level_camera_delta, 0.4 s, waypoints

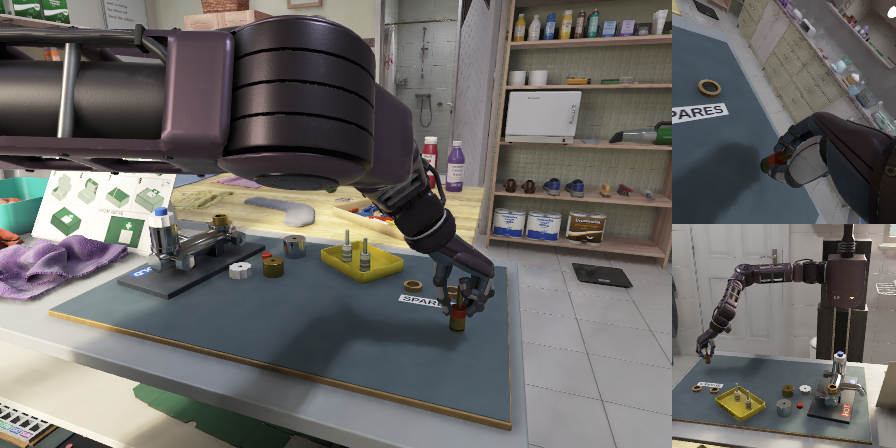R 167 280 512, 0 100 0, 99 0 12, 14, tips 13 24 105, 20 51 105, 6 52 106, -8 34 51, -17 33 46. Base. Camera 1155, 0 30 95, 100 1 0

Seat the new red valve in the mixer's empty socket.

R429475561500479500486t501518494i499492497m499491496r500500497l500500498 B500499500
